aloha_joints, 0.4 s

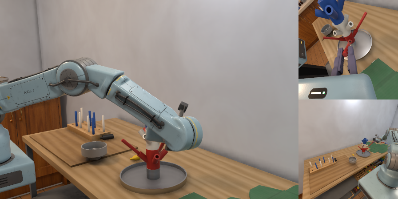R joints 59 67 2 56 10 126 16, 509 -417 208, 43 83 -35, 84 -51 -19, 10. Torso joints 582. Base. Camera -105 -1153 521, 58 79 -20, 80 -60 -3
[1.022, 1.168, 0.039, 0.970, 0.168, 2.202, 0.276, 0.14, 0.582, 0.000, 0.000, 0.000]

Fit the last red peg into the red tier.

[0.989, 1.173, 0.025, 1.041, 0.239, 2.116, 0.275, 0.00, 0.582, 0.000, 0.000, 0.000]
